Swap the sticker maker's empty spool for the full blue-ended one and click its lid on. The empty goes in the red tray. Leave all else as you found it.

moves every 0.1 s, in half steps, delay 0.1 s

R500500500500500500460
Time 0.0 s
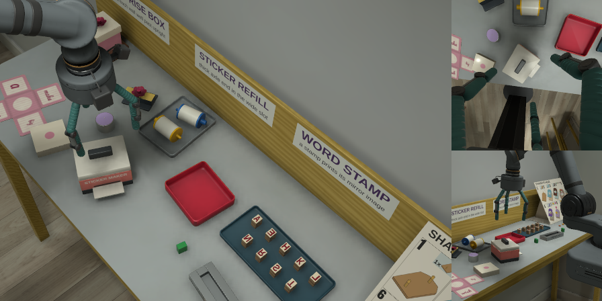C552 R449714431502600506600497509128e403619393

R500494500501498497460
R500486500500496493460
R500470500500494486460
R503454501499490477460
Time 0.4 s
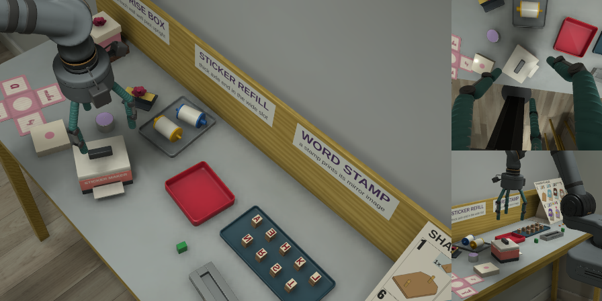C552 R449710431508599507599491511103e399617392

R501444502499488472460
R502440503501488471460
R502440506502488470460
R500440507502488470460
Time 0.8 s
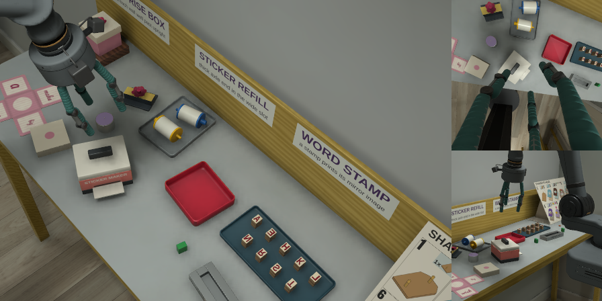C552 R450697432529595510593470520067e385612386

R494448513503488472465
R488464522503488475500
R488484522503492482500
R492502514502496489500
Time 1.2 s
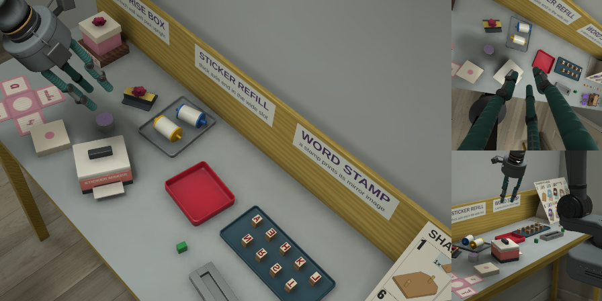C552 R447689436545588515584452527032e374611383

R497508507501498494500
R499504503499498498500
hold
hold
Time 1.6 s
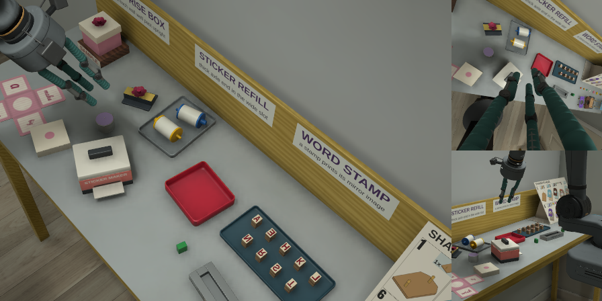C552 R447690437547587516582450528032e373611383

hold
R500506500
R500516500e501514497
R500528500e500530496
R500538500e499540498
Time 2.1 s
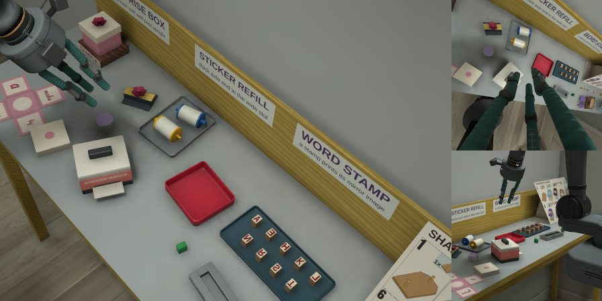C552 R447692437547587516582450528032e374614383

R500548500e500542500
R500552500e501542502
R500546500e500542500
R500542500e499542498
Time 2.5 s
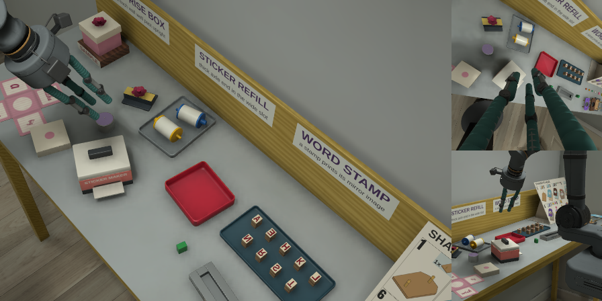C552 R447703437547587516582450528032e374623383

R500540500e499542498
R500542500e500542500
R500540500e499542498
R500542500e499542498
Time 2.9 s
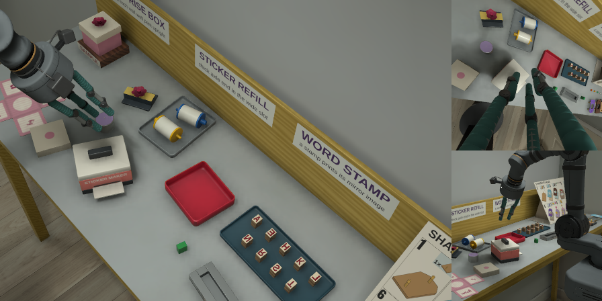C552 R447712437547587516582450528032e374633383

R500542500e500542500
R500542500e500542500
R500536500e499542498
R500524500e498538497
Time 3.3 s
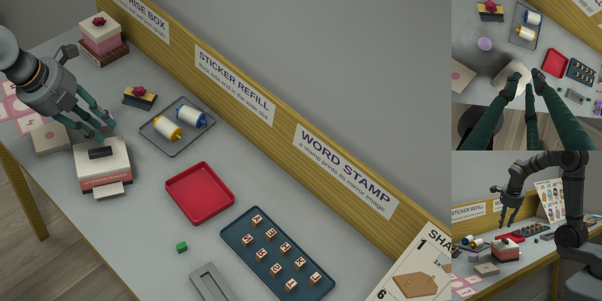C552 R447722437547587516582450528032e374642383

R500510500
hold
hold
hold
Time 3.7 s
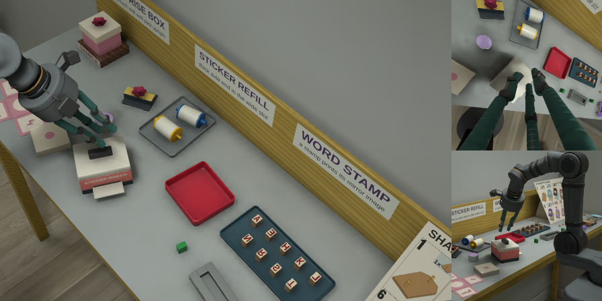C552 R447723437547587516582450528032e373645383

hold
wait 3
R497514499
R496528500
R496542500
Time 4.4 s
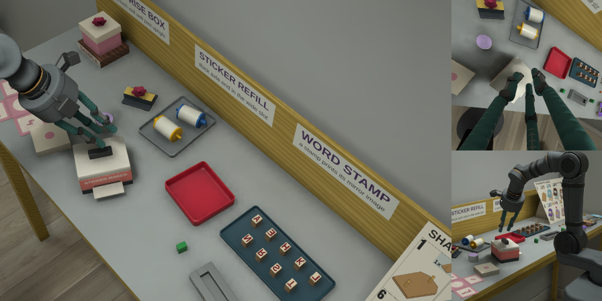C552 R447726436547587516582450528032e374645383

R497550499
R499544498
R499532498
R497518499
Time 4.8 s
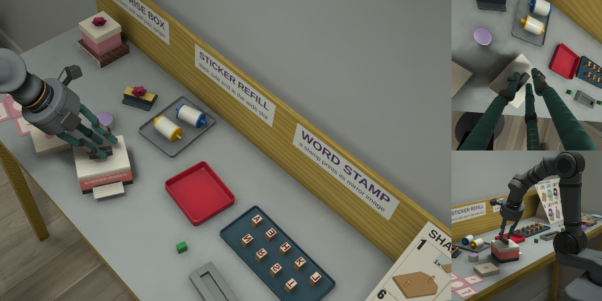C552 R446735436547587516582450528032e375645386

R500508500
hold
hold
R500500500502502499480
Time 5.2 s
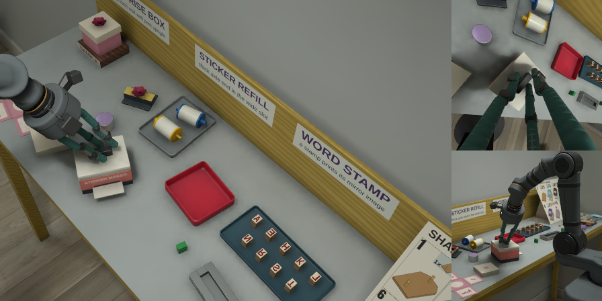C552 R446737436547587516582450528032e375645387

hold
R500500500500500500500
R500500500
hold
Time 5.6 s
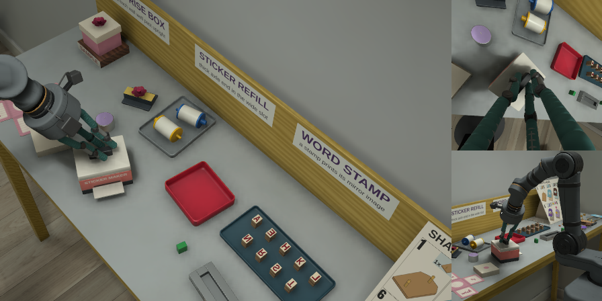C552 R447737436548586516582450527023e375645387

hold
hold
hold
R498454501
R497414502
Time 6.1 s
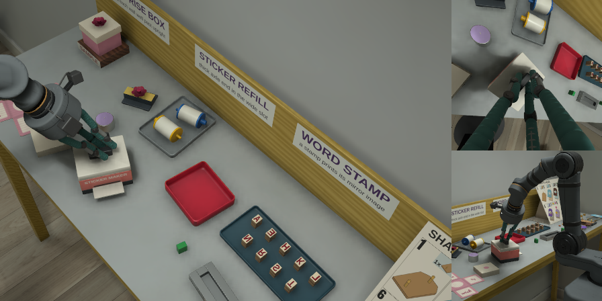C552 R447736436548587516582450527021e374645385

R494432499
R500476500
hold
hold
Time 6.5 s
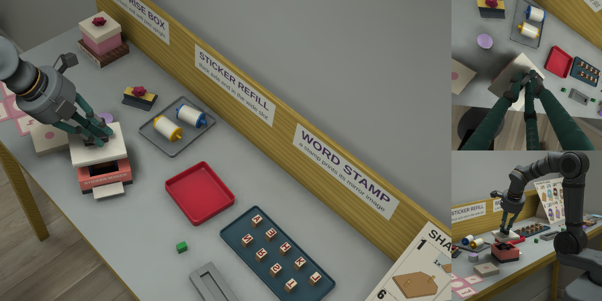C552 R446725437547587516582450527021e373645383

R508498486
R520496471
R537492446
R548490427
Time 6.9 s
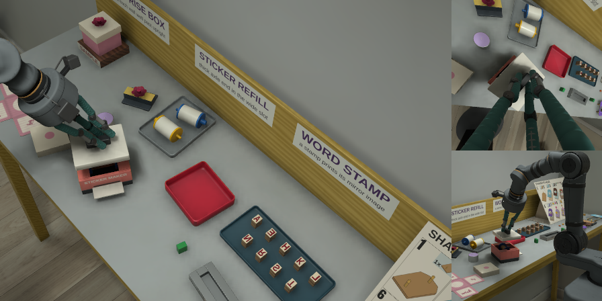C552 R449724432548586516582450527021e374644379

R557488414
R560488412
R561488414e531500455
R556490420e531500459
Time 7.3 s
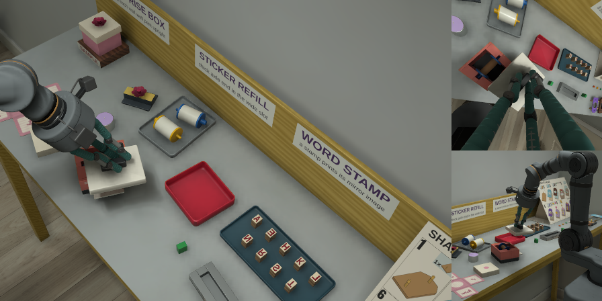C552 R462721413547587516582450527021e379644369

R540492439e522500472
R524494463
R512496485
hold
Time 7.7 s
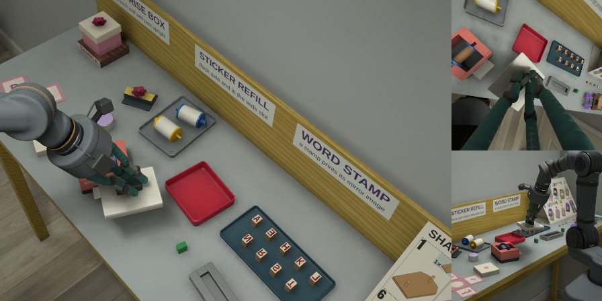C552 R470720402547587516582450527021e382644365

R500500500
hold
hold
R500508500e500508500
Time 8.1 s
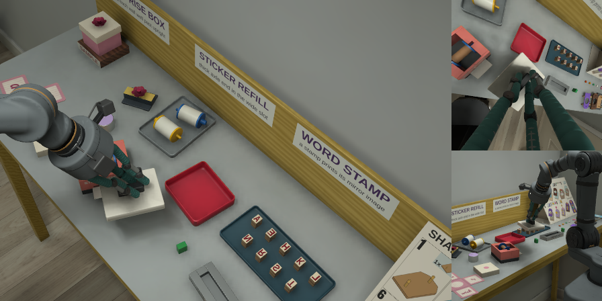C552 R470720402548586516582450527021e382644365

R500522500e500522500
R500536500e500536500
R500546500e501542502
R500552500e503542501
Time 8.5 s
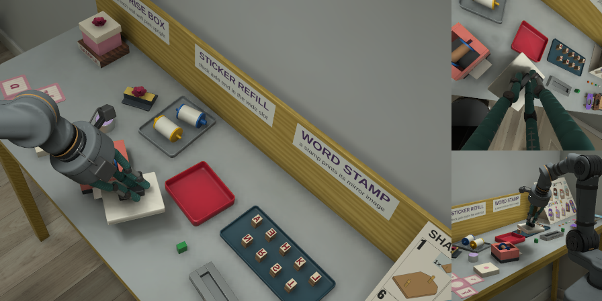C552 R470726402548587516582450527021e382651365

R500546500e502540499
R500538500e500540500
R497538499e500540500
R498538501e500540500
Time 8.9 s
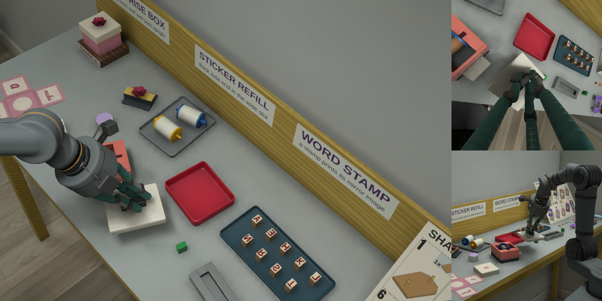C552 R470736402548586516582450527021e383660365

R500540500e500540500
R500538500e501540502
R500536500e500540500
R500526500e499540498
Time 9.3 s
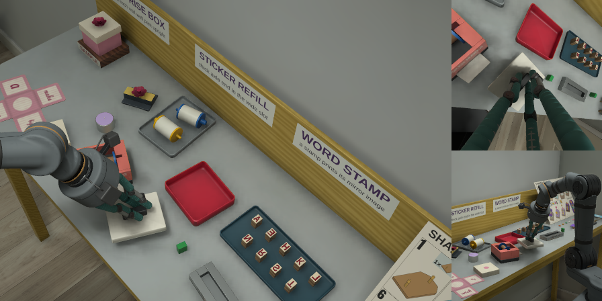C552 R470745402548587516582450527021e382669365

R500512500e499526498
hold
hold
hold
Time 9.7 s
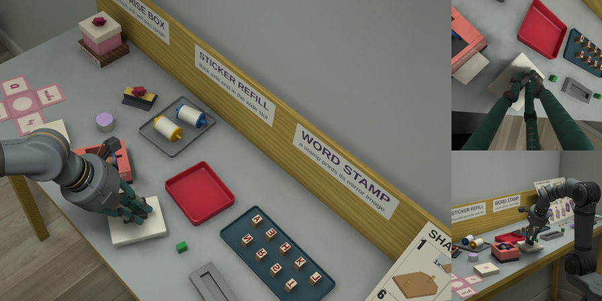C552 R470747402548586516582450527021e382672365

hold
R500506500
R500510500
R500510500
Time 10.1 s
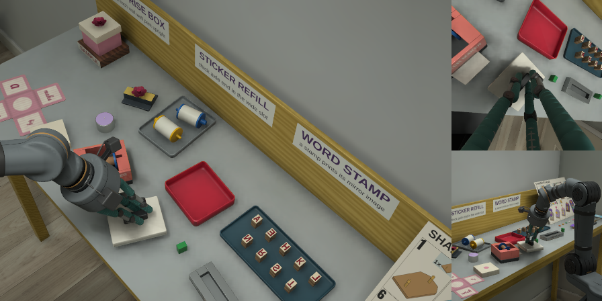C552 R470748402548587516582450527021e382672365

R500506500
hold
hold
hold
R500502500
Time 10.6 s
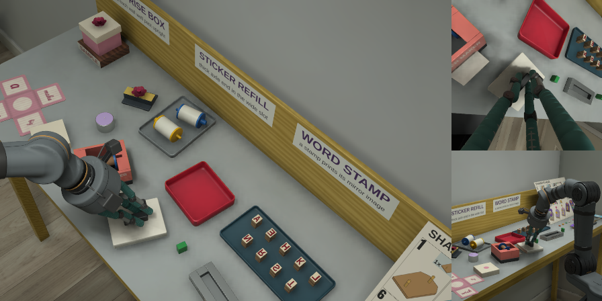C552 R470749402548586516582450527021e383672365

R500504500498500501511
hold
R500502500
hold
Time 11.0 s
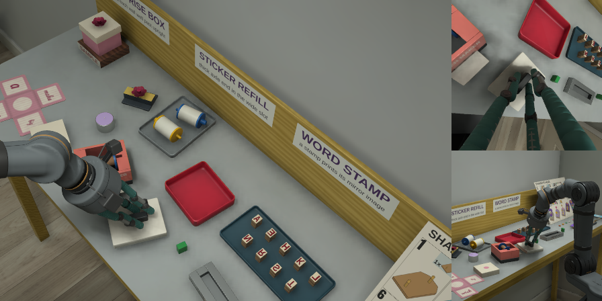C552 R470750402547587515582450527032e383672365

R500496500
R500482500
R499466503502500499505
R493444511504500495500
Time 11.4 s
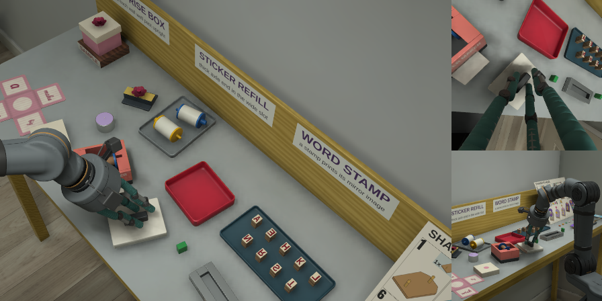C552 R470746402547587516582450527034e382672365

R484432527504500491500
R466448555503500486500
R451472580504500483500
R445488592505500482500
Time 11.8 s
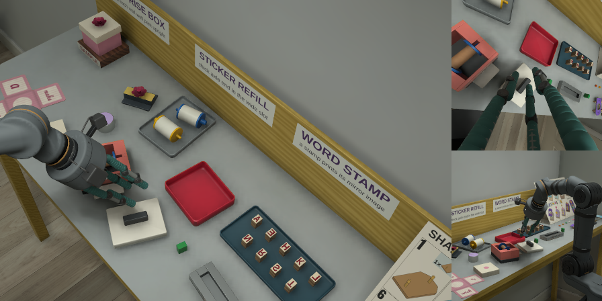C552 R463735413556581518577441525037e372672367

R443496593506500484500
R443500590505500485500
R448502583505500485500
R461508558504500488500e474498523
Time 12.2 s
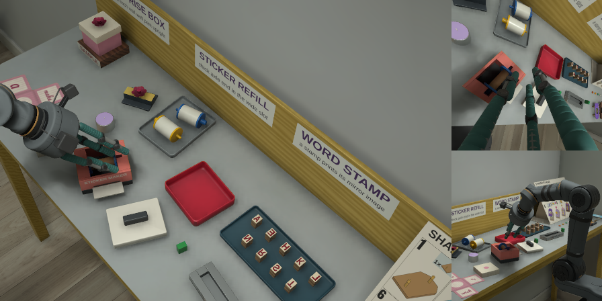C552 R451734433565573521569432523037e362673375

R477512531e490498514
R493510511502500499500
hold
hold
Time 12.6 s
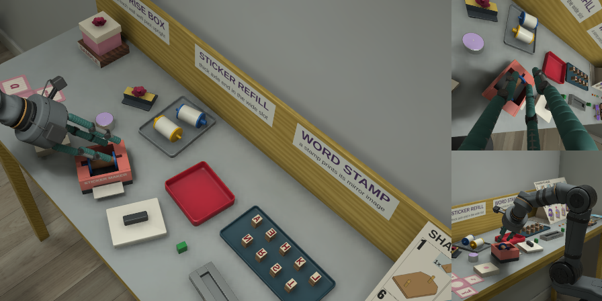C552 R448736437567571522567429522037e360672377

R500500500
hold
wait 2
R501512497
R501522497
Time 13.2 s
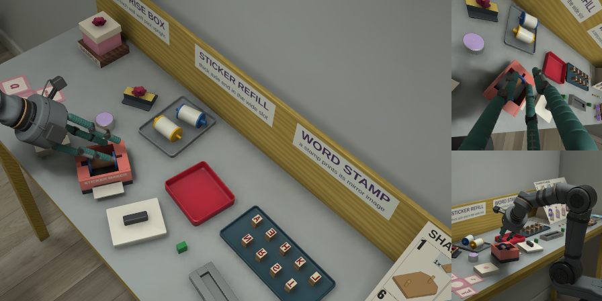C552 R448736437567571522567429522037e360672377

R499532498
R499536498
R500534500
R498526501
